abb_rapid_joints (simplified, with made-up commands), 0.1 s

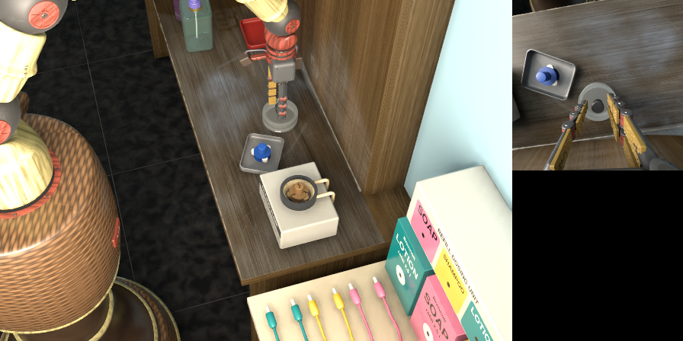R joints -37 38 32 76 0 34 25, 539 381 54, 0 0 -100, -21 98 0, 42. Torso joints 259. Base. Camera 529 -765 1319, -3 60 -80, 100 3 -1
MoveAbsJ [-36.7,37.8,32.2,75.7,0.1,33.6,24.7], v10, fine, tool0;
g_MoveTo 41.6;
Set_torso [259.1];
Set_base [0.0,0.0,0.0];

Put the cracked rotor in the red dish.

MoveAbsJ [-36.7,37.2,32.1,76.0,0.1,34.1,24.8], v30, fine, tool0;
Set_base [-0.1,0.0,0.0];
